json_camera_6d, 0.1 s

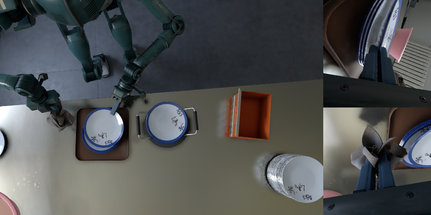R -447 12 1055, 7 42 90, 98 -21 2, 7. L -217 20 1143, -45 85 27, -21 20 -96, 3. Base. Camera 2000, -2 -13 -99
{"right": {"position": [-0.447, 0.012, 1.055], "rotation": [-0.204, -0.880, 0.429, 0.976, -0.215, 0.022], "gripper": 0.007}, "left": {"position": [-0.217, 0.020, 1.143], "rotation": [0.871, 0.484, -0.088, -0.206, 0.198, -0.958], "gripper": 0.003}, "base": [0.000, 0.000, 0.000]}

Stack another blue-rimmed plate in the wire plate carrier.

{"right": {"position": [-0.448, 0.012, 1.054], "rotation": [-0.203, -0.880, 0.429, 0.976, -0.214, 0.022], "gripper": 0.006}, "left": {"position": [-0.210, 0.014, 1.108], "rotation": [0.878, 0.472, -0.080, -0.173, 0.157, -0.972], "gripper": 0.000}, "base": [0.000, 0.000, 0.000]}
